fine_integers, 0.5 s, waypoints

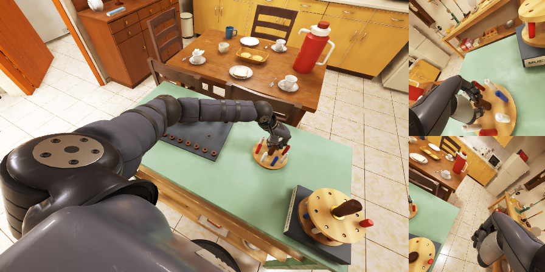R 530 -275 405, 0 0 -100, 100 0 0, 0, tips 21 44 80, 18 48 125, 6 44 75, -10 40 66, -23 39 60. L 611 75 69, -1 0 -100, -70 72 1, 15, tips 15 -30 124, 24 -60 125, 6 -61 125, -10 -43 55, -22 -42 51. Base. Head 39 52. Camera 108 47 673, 47 38 -79, 63 -78 0
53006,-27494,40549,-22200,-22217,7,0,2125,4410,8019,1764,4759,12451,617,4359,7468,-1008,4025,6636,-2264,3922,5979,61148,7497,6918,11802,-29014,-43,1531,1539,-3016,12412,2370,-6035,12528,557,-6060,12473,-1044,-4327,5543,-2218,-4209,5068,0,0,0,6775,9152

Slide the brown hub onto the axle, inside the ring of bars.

52961,-27583,40461,-22201,-22218,6,0,2086,4377,8039,1743,4779,12427,636,4299,7476,-1006,4005,6781,-2226,3834,6049,61148,7497,7718,11846,-29113,45,2258,1459,-2584,12431,2380,-6457,12563,601,-6507,12526,-1019,-4272,5572,-2159,-4167,5092,7,2,4,6768,9150
